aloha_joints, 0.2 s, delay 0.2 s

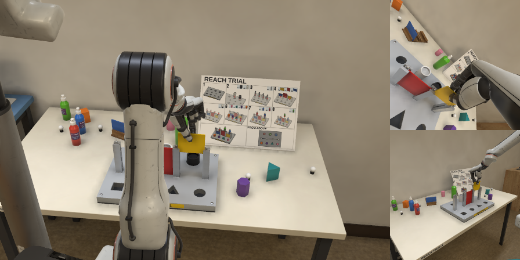R joints -15 9 118 -61 20 41, 654 103 979, 15 -25 -96, 97 22 9, 0, tips 20 53 176, 32 71 178, 8 72 178, -14 61 79, -31 60 72. Torso joints 505. Base. Camera -397 -233 1736, 80 24 -56, 30 -95 2
[-0.266, 0.158, 2.058, -1.063, 0.353, 0.723, 0.00, 0.020, 0.053, 0.176, 0.032, 0.071, 0.178, 0.008, 0.072, 0.178, -0.014, 0.061, 0.079, -0.031, 0.060, 0.072, 0.505, 0.000, 0.000, 0.000]

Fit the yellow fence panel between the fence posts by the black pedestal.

[-0.265, 0.176, 2.069, -1.140, 0.334, 0.813, 0.00, 0.028, 0.087, 0.162, 0.028, 0.054, 0.171, 0.007, 0.054, 0.167, -0.015, 0.060, 0.079, -0.031, 0.060, 0.073, 0.505, 0.000, 0.000, 0.000]
